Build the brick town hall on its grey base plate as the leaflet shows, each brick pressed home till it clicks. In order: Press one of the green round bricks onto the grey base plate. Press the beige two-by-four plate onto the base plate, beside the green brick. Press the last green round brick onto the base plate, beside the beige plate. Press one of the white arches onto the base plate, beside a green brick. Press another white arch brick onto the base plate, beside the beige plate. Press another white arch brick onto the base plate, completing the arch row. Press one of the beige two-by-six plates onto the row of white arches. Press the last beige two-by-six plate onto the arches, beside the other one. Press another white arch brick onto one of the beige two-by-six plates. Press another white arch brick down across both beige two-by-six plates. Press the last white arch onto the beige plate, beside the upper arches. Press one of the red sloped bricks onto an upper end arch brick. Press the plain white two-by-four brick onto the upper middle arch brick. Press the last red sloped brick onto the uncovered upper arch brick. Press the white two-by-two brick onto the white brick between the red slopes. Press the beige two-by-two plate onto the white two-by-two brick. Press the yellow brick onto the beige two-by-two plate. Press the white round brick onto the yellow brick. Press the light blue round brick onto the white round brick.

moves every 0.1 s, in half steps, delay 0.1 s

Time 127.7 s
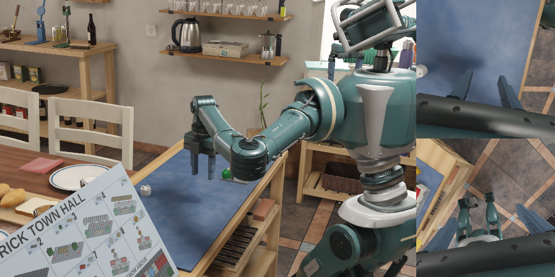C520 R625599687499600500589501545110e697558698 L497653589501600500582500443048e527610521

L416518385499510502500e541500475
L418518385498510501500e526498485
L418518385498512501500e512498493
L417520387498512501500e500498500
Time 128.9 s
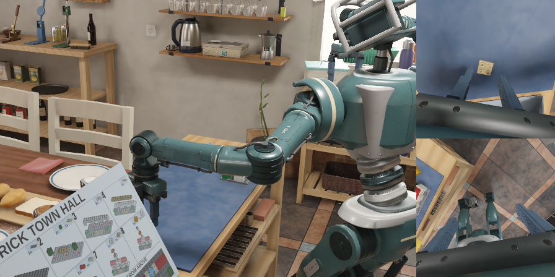C520 R625599687499600500589501545110e697558698 L463663540500600500572500430048e534609517

L499536502
L499546502
L500542500500500500497
L500530500
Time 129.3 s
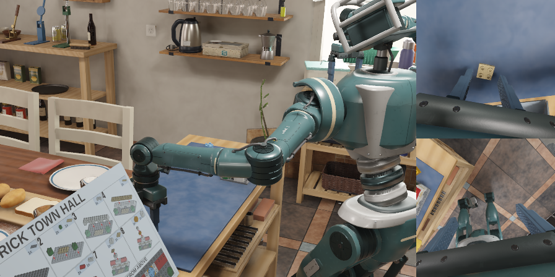C520 R625599687499600500589501545110e697558698 L462669541500600500572500430048e534610517

L500516500501500502460
L499506502501500502460
L500500500500500500464
hold
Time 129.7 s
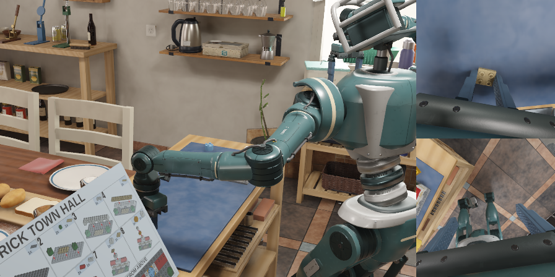C520 R625600687499600500589501545110e697558698 L462673541499600500572501430031e534611517

L500496500e502506501
L500478500e504504499
L503460505
L524456532500496500500
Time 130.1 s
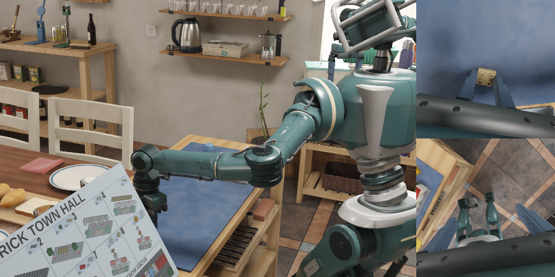C520 R624599687499600500589501545110e697558698 L462671541500600500572500430031e534611517

L545462564500494500500
L565468591500492500500e515502492
L574472606501490498500e507510498
L579476612502488499500e497506503
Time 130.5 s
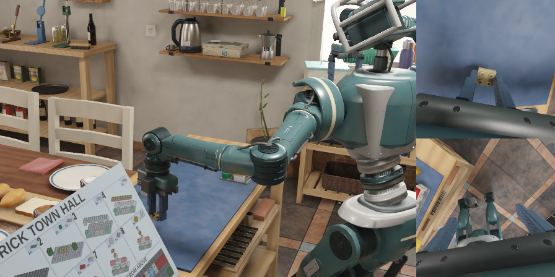C520 R625600687499600500589501545110e697558698 L470663552499600499574500433031e537610515

L582478615502488499500e485498508
L582478615501488498500e470498516
L582480615501490498500e456500527
L582480615501490498500e443494535
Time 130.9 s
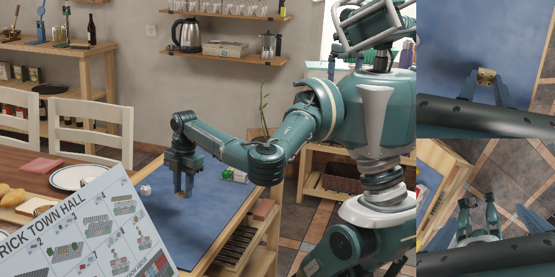C520 R625600687499600500589501545110e697558698 L487658575499600499580501440031e534610517

L580480614502488499500e431484548
L580480614501488496500e418480563
L580480614501488496500e412474576
L582478615501488498500
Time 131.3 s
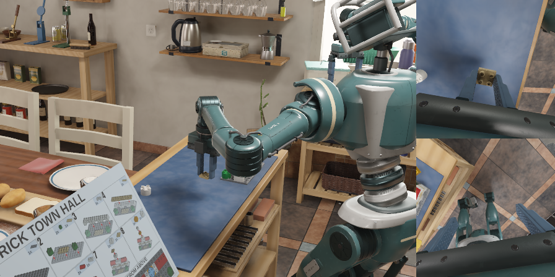C520 R625600687499600500589501545110e697558698 L503654599499600499584500446031e520608526

L583478613502488499500
L582480615501490498500
L580482614501490498500e433442651
L579486614501488498500e451440661
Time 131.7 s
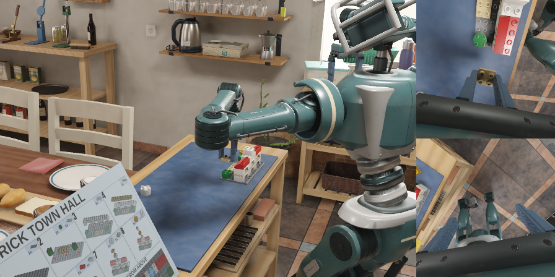C520 R625599687499600500589501545110e697558698 L520649622499600500588500453031e502599549

L576490609502488501500e472444656
L561496587502492501500
L544502563501494498500
L523504534
